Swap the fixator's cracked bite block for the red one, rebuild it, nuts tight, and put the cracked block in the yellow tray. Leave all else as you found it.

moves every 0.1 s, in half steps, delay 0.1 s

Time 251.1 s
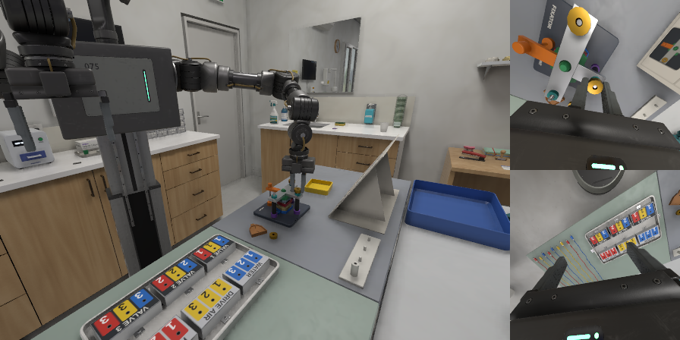C519 R414524351500600500581500559110e359420351 L537593439500600500584500445025e531498493

L500500500500624500500
L500500500500624500500e501486494
L500500500500624500500
L500500500500624500500
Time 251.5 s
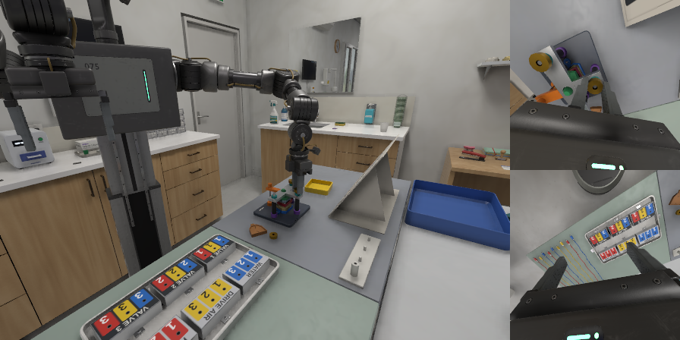C519 R414524351500600500581500559110e359420351 L537593439500600500509500400025e532496493

L500500500500624500500
L500500500500624500500
L500500500500626500500e502484492
L500500498500624500500
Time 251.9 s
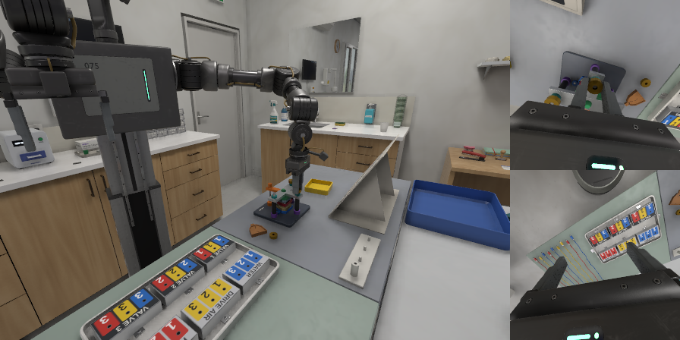C519 R414524351500600500580500559110e359420351 L537593439500600500436500423025e532495492

L500500498500626500500
L500500498500626500500
L500500498500626500500
L500500500500616500510e502484490
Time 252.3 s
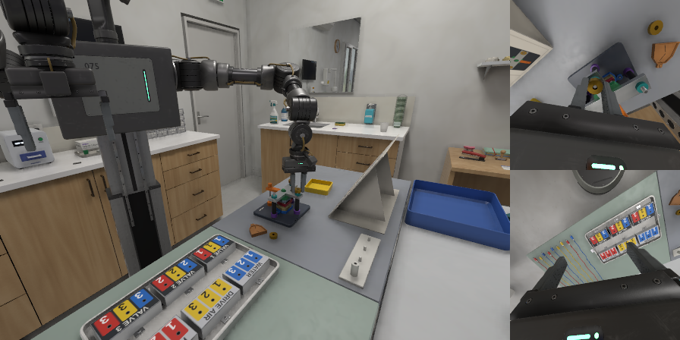C519 R414524351500600500580500559110e359420351 L537593439500600500401500513025e532492490

L500500500500574500509
L500500500500528500500
hold
L500500500500492500500
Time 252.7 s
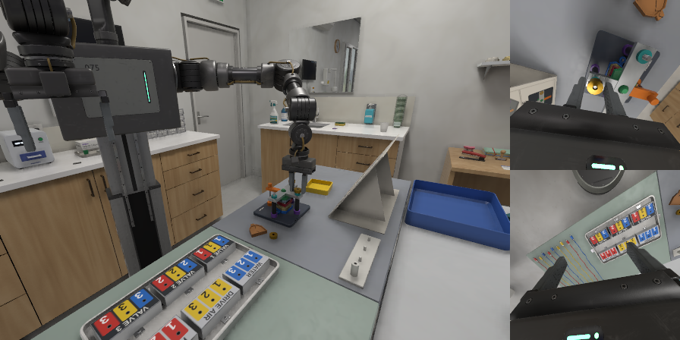C519 R414524351500600500581500559110e359420351 L537593439500600500416500555034e532490490

L500500500500450500500
L498500500500404500500
L498500502500380500500
L500500500500376500500
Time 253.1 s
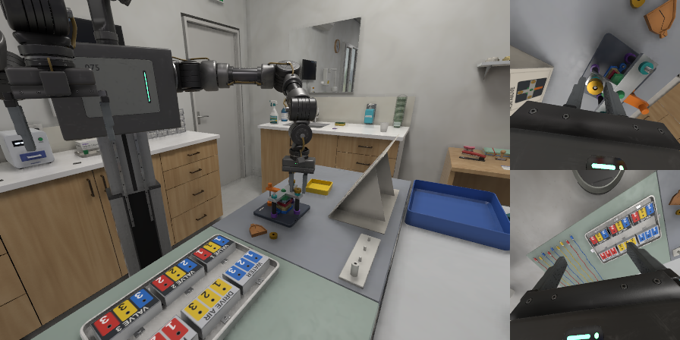C519 R414524351500600500581500559110e359420351 L537593439500600500401500512034e532492491

L502500500500376500500e499508504
L500500500500376500500
L498500500500376500500
L498500500500376500500
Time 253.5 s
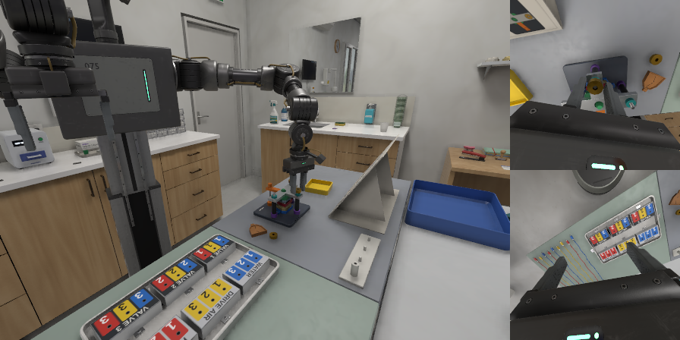C519 R414524351500600500580500559110e359420351 L537593439500600500421499439034e532494491

L500498500500376500500
L500500500500376500500e500506502
L500500502502374500500
L500498498500376500500
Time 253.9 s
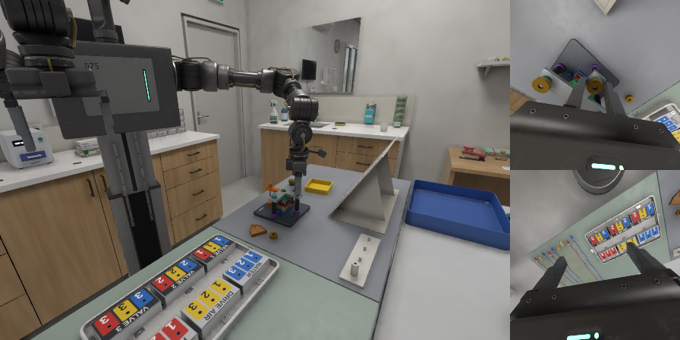C519 R414524351500600500580500559110e359420351 L537593439500600500498500400034e532496493

L500500500500376500500
L500500502500376500500
L500500500500376500500
L500500500500374500500e499508496
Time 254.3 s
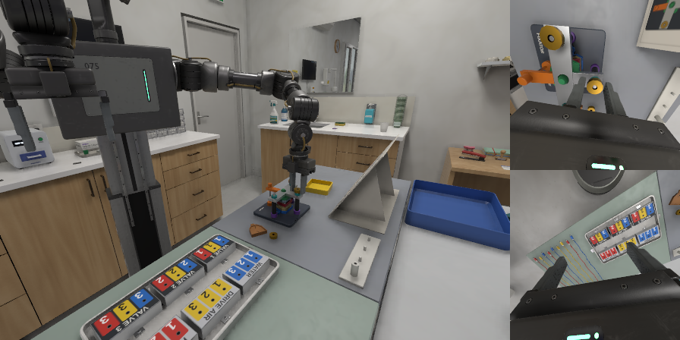C519 R414524351500600500581500559110e359420351 L537593439500600499577500436034e531499494

L500500500500374500500
L500500500500374500500
L498500500500376500500
L498498500500376500500e500506500
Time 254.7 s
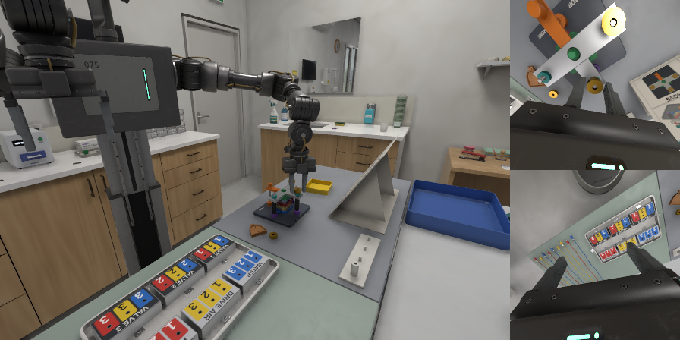C519 R414524351500600500581500559110e359419351 L537593439500600500595500531034e531502494

L498500500500374500500
L500498500500382500492
L500500500500414500500
L500500500500450500500
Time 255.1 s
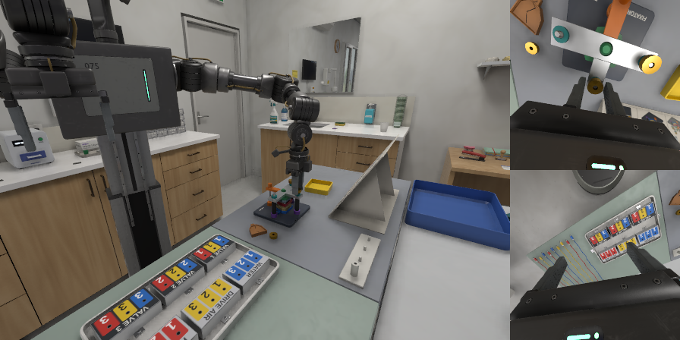C519 R414524351500600500580500559110e359420351 L537593439500600500539500592034e531503494

L500500500500478500492
hold
L500500500500500500492
hold
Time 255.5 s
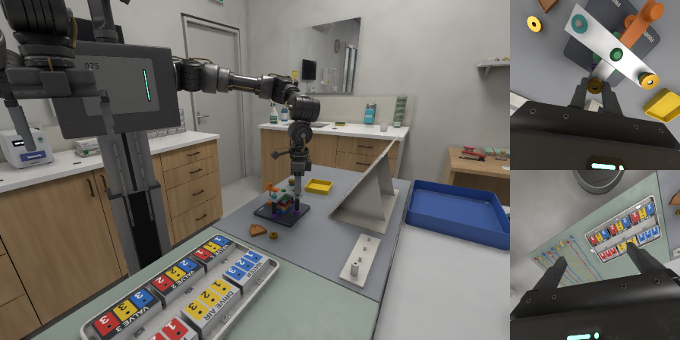C519 R414524351500600500581500559110e359420351 L537593439500600500525500597026e530504494

L500500500500500500492
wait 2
L498502500500548500500
L498502500500598500500e502486498
L500504500500622500500
L500504500500622500500
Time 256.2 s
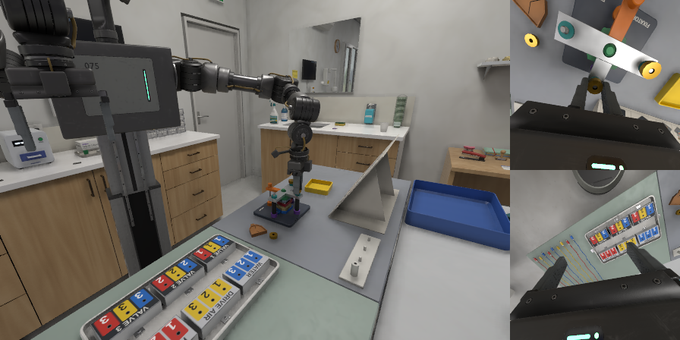C519 R414524351500600500580500559110e359420351 L537593439501600500564500577025e531502494

L500504500500622500500
L500504500500622500500
L500504500500624500500e502492492
L500504500500622500500
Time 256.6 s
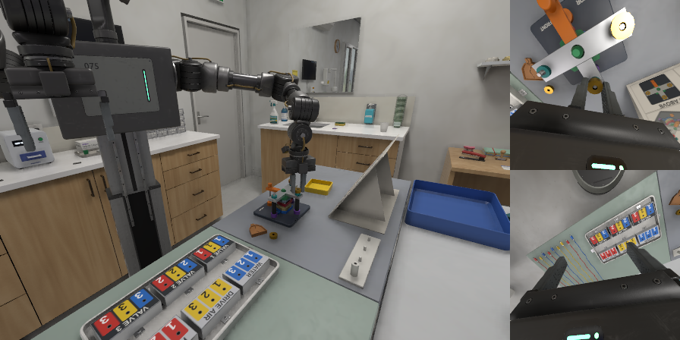C519 R414524351500600500580500559110e359420351 L537593439500600500600500500025e531500494

L500504500500622500500
L500504500500622500500e502490492
L500504500500622500500
L500504500500622500500
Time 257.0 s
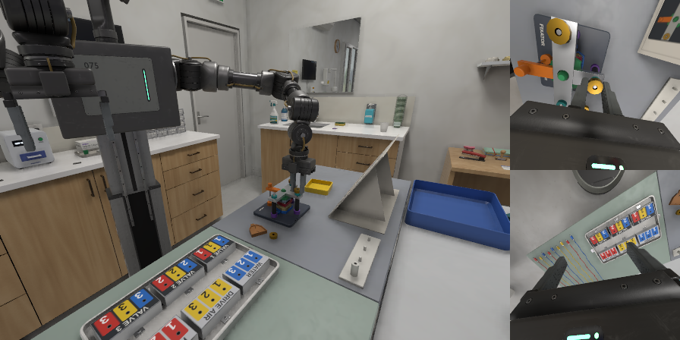C519 R414524351500600500581500559110e359419351 L537593439500600499563499423025e531498493

L500504500500622500500
L500504500500622500500e502490490
L500504500500624500500
L500504500500624500500
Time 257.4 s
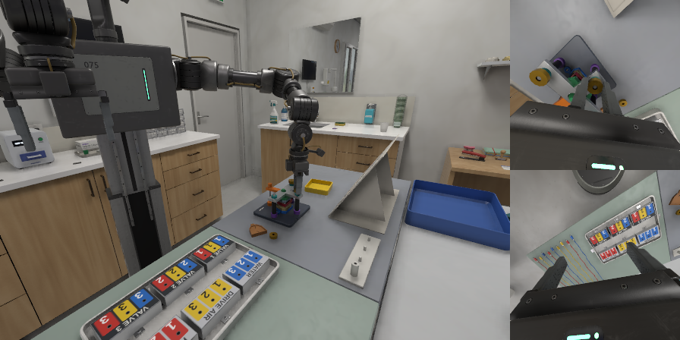C519 R414524351500600500581500559110e359419351 L537593439500600500492499400025e531496493

L500504500500622500500
L500504500500622500500e502488492
L500504498500624500500
L500504498500624500500
